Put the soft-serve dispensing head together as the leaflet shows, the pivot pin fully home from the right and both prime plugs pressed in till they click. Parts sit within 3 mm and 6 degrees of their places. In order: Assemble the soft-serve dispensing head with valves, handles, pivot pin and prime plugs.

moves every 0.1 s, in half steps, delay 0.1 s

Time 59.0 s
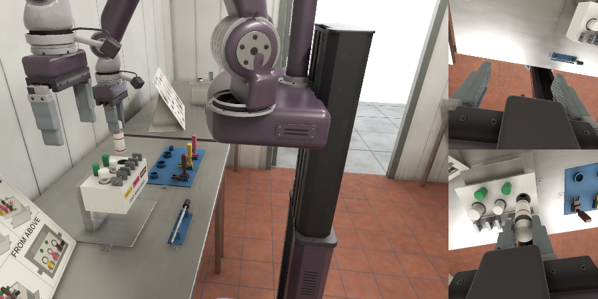C525 R427579458500600500514500599027e469467470 L436547376500600501514499599094e484440388

R501536502
R501530502
R503530501
R504532502
R503542501
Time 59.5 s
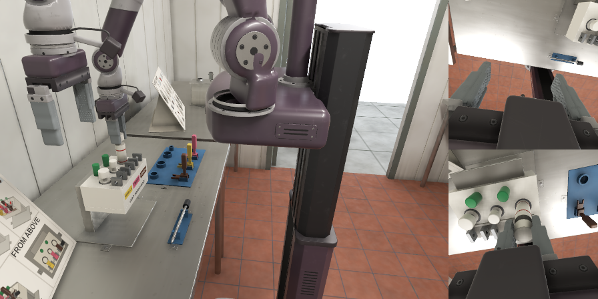C525 R427589458500600501514499599027e465474469 L436547376500600501515500599094e484440388

R503550501498500501500
R503548501
R503538501
R503528501
R503518501
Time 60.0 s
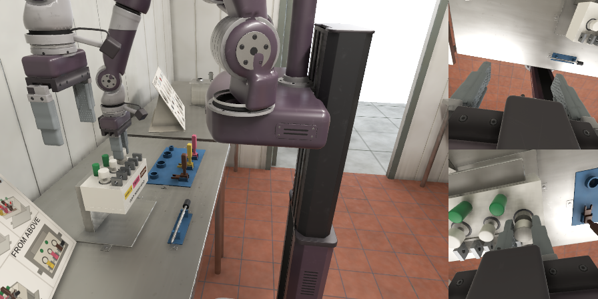C525 R427602458500600500514500599027e460483468 L436547376500600501515500599094e484440388

R503508501
hold
hold
hold
R501498502
hold
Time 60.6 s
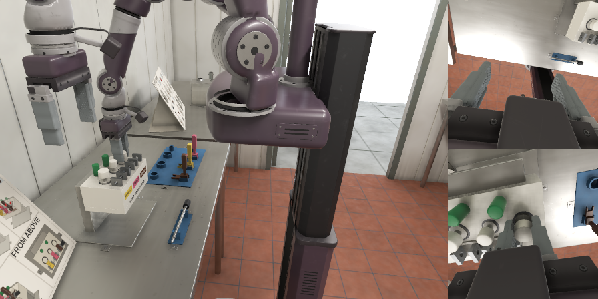C525 R428603458500600500514500599027e460485468 L436547376500600501514499599094e484440388

hold
hold
R503498501500500500517
hold
hold
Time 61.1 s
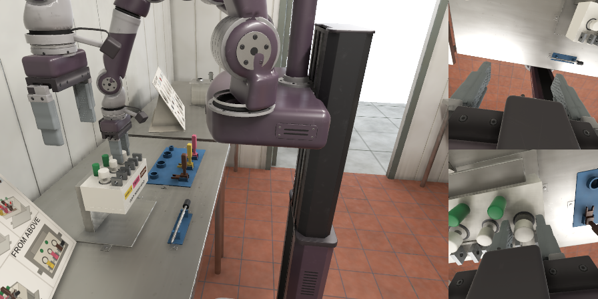C525 R427603458500600500514500599044e460485468 L436547376500600501514499599094e484440388

hold
R501492502
R503474501
R503454505500500500507
R507436514
R513436537
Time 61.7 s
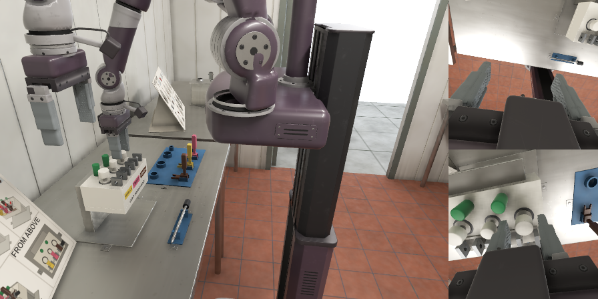C525 R427598458500600500514500599051e461481468 L436547376500600501515499599094e484440388

R521460575
R528488604
R530506614
R530522614
R532536611
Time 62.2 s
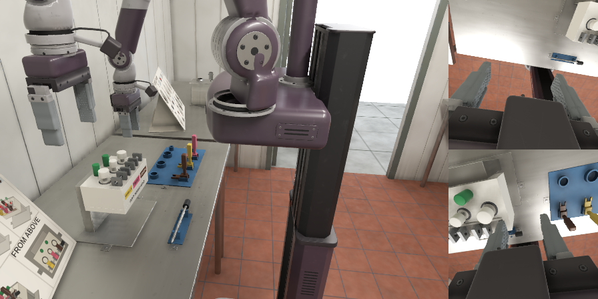C525 R432590478500600500514500599051e465471482 L436547376500600501514499599094e484440388

R531548606
R530554604
R529554603501500502500
R529554603
R530554600
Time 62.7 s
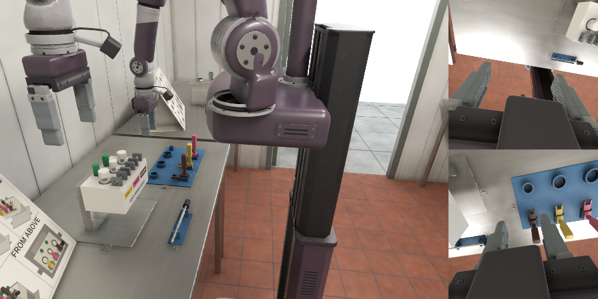C525 R440602507500600499514501599051e463480502 L436547376500600501514499599094e484440388

R525548589
R522540574
R516528554
R512516533
R507506514
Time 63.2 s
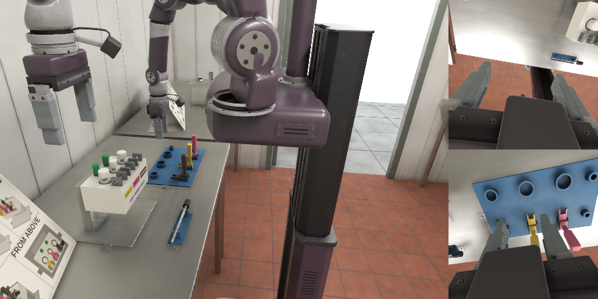C525 R446614529500600499514501599051e464490519 L436547377500600501514500599094e484440388

hold
hold
R500498500500500500500
hold
hold
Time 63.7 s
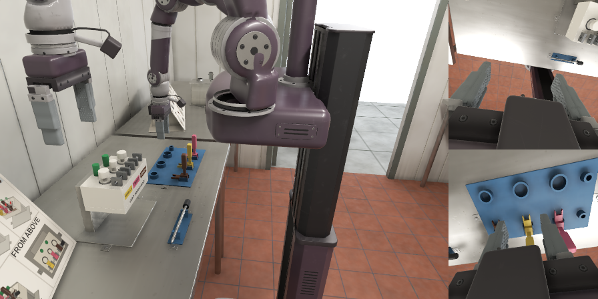C525 R446615531500600500514500599051e465491521 L436547377500600501515500599094e484440388

B497500500
B487500500
B471500500
B458500500
B452500500
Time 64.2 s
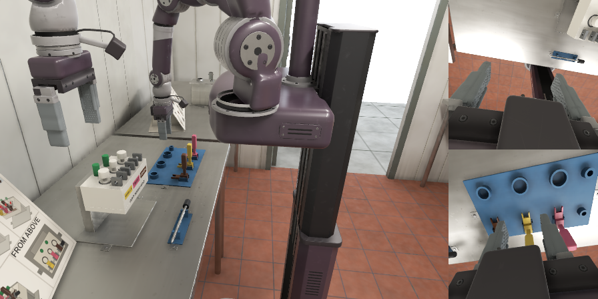C525 R450616530501600500514500599051e471491520 L440548376500600500515500599094e491440387

B455500500
B465500500
B480500500
hold
R484506501
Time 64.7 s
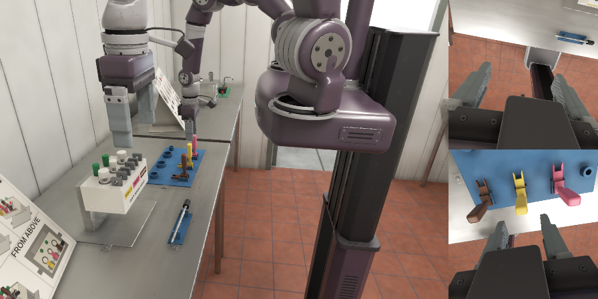C525 R475614527499600500514500599051e491492517 L465546373499600501514500599094e510441384

hold
hold
hold
hold
hold
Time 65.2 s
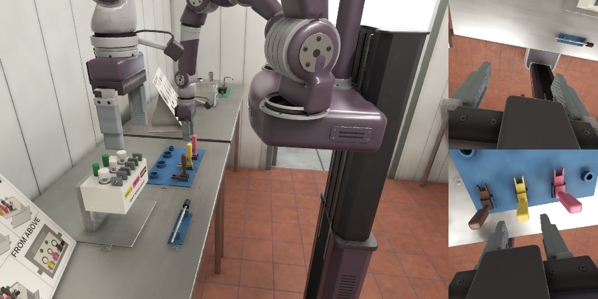C525 R472615527500600500514500599051e491491517 L462547373500600500515500599094e511440384

hold
hold
R500502500
R502516499
R502534499
